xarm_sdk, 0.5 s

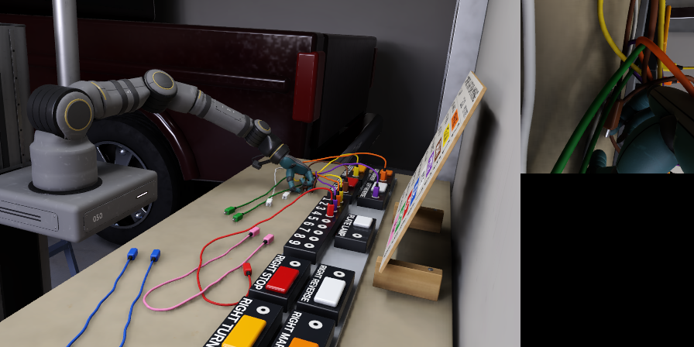R 483 453 3, 46 -47 -75, 72 69 0, 11, tips 14 23 91, 14 56 92, 5 37 63. Base. Camera 780 -757 432, -32 90 -29, 93 35 6
arm.set_servo_cartesian([483.1, 452.5, 2.6, 179.7, 41.3, 133.8])
arm.set_gripper_position(114)
arm.move_thumb(14.5, 23.1, 91.2)
arm.move_index(14.3, 56.5, 91.9)
arm.move_middle(5.0, 36.6, 62.8)
base.move(0.0, 0.0, 0.0)

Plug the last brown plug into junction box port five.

arm.set_servo_cartesian([474.9, 472.5, 2.6, 180.2, 38.1, 127.8])
arm.set_gripper_position(125)
arm.move_thumb(14.7, 22.1, 90.2)
arm.move_index(14.4, 56.6, 91.9)
arm.move_middle(5.0, 36.7, 63.1)
base.move(0.1, 0.1, 0.0)
